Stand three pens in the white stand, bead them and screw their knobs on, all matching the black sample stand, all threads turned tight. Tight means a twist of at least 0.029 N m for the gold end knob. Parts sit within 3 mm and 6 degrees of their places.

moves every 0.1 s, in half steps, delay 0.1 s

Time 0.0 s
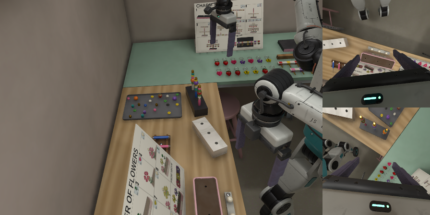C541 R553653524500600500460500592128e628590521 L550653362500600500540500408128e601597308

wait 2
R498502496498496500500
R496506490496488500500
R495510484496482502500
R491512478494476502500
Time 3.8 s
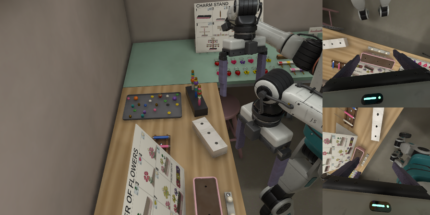C541 R553637423497595468590516540128e566611509 L550653362500600500540500408128e601597308

R506496494502482508500
R502498496500490504500
hold
R500500500500500500500
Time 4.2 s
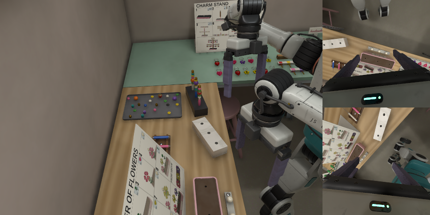C541 R554637422496595468585519548128e565610508 L550653362500600500540500408128e601597308

hold
hold
hold
B498500496
B495500486
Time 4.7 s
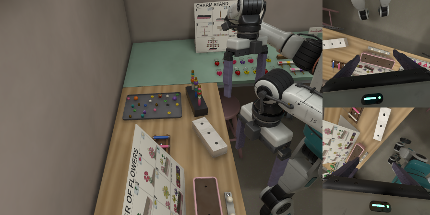C541 R554637423496595468586519548128e565610509 L550653362500600500539500408128e600597308

B490500475
B486500464
R502498502 B482501454
R502498502 L500500502 B479501445
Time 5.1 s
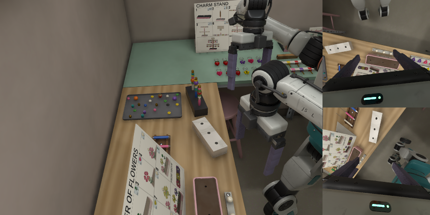C541 R562637435493595469590519538128e582610519 L551653375500600500530500404128e596597316

R502500502 L500500502 B476502438
B473502432
B471502427
B471502424
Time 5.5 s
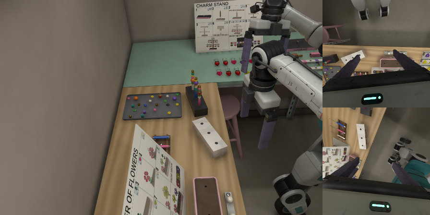C541 R579637454488595471596519522128e609610531 L558653397500600500512500401128e592597328

B471502423
R500500500 L500500500 B470502423
B471502425
B473502429
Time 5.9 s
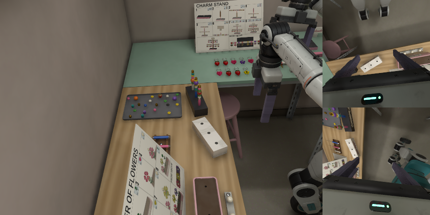C541 R610637475480595475598520496128e664611542 L574653426500600500486500401128e589597353

B475502435
B477501442
B481501450
B485501459
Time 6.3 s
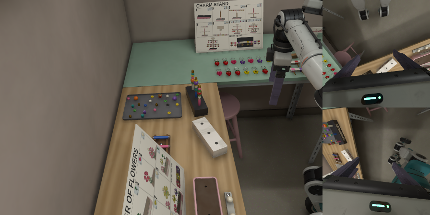C541 R631637484476595479596520480128e692611542 L588653441500600500470500405128e590597366

R496500498 B488500470
L498500498 B492500481
B497500492
L498500498 B505500498
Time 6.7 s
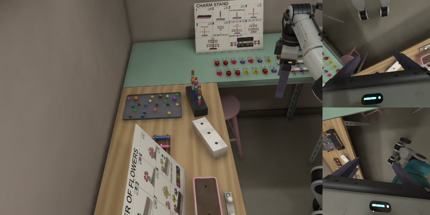C541 R642637487474595481594520472128e710610539 L596652448500600500462500408128e592597374

B514500501
R496502502 B524500501
B533500501
B542500500
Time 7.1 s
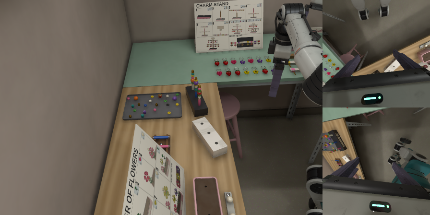C541 R633637490474595481594520472128e702610543 L587652451500600500462500407128e583597377

B550500500
B556500501
B561500501
B564500501
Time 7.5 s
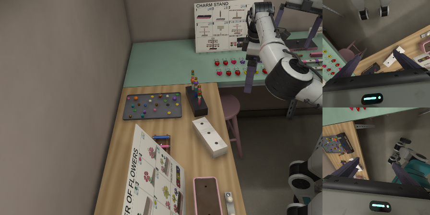C541 R613637498475595481594520473128e685610549 L567652459500600500462500407128e567597383

B566500501
B566500501
B565500501
L500500500 B563500501
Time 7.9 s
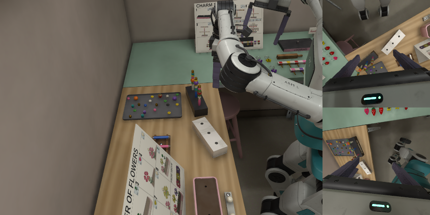C541 R586637509475595480594519473128e658610560 L540653470500600500463500407128e540597394

B558500501
B552500501
B545500501
B537500501
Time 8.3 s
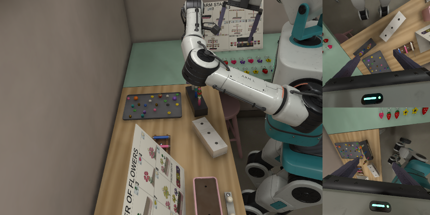C541 R562637518475595480594519473128e634610570 L516653479500600500463500407128e516597403

B528500500
B518500500
B508500500
B501500504
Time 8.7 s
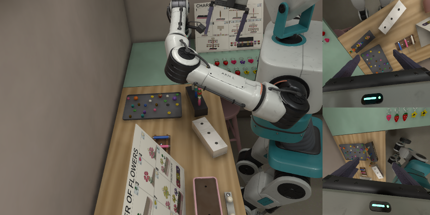C541 R552637522475595480594519473128e621610575 L506653483500600500463500407128e504597408

B499500510
B499500519
B499500528
R498500498 L498500498 B499500536
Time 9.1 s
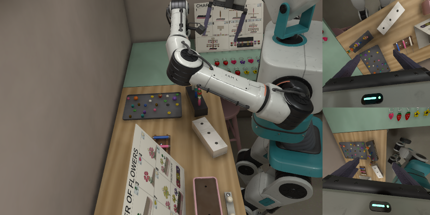C541 R548637519476595479596519478128e614610575 L505653477500600500468500405128e506597403

B499500543
B498500550
B497500557
L500500498 B497500563
